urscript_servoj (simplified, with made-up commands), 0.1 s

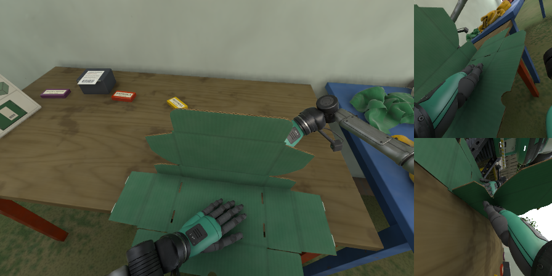R joints 55 48 -55 73 121 -84 -140, 501 -185 823, 30 53 -80, -76 63 14, 29, tips 56 104 74, 25 140 101, 4 155 100, -18 145 98, -39 121 88. L joints 6 42 -58 128 5 -39 18, 281 -31 740, 16 -22 -96, -56 78 -27, 31, tips 55 -104 74, 27 -144 96, 4 -155 100, -18 -145 97, -40 -123 85. Torso joints 242. Base. Head -2 40. Camera 139 -3 1293, 68 -3 -73, -3 -100 0
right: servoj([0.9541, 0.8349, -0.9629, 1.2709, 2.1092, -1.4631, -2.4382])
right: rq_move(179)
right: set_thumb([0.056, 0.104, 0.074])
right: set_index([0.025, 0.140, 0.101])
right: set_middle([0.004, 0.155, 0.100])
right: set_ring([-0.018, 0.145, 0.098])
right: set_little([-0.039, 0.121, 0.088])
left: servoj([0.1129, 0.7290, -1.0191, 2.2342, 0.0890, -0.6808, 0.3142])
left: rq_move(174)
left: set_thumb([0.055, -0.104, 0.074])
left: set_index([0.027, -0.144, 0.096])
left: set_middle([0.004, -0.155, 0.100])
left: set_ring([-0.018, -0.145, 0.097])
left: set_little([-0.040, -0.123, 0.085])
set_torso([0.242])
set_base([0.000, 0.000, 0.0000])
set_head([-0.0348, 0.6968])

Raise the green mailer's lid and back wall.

right: servoj([0.9414, 0.8630, -0.9807, 1.3435, 2.0751, -1.4597, -2.3962])
right: rq_move(174)
right: set_thumb([0.055, 0.104, 0.074])
right: set_index([0.026, 0.143, 0.097])
right: set_middle([0.008, 0.158, 0.096])
right: set_little([-0.040, 0.123, 0.085])
left: servoj([0.1419, 0.7156, -1.0391, 2.2164, 0.1297, -0.7463, 0.2985])
left: rq_move(214)
left: set_index([0.026, -0.142, 0.097])
left: set_middle([0.005, -0.139, 0.115])
left: set_ring([-0.015, -0.137, 0.105])
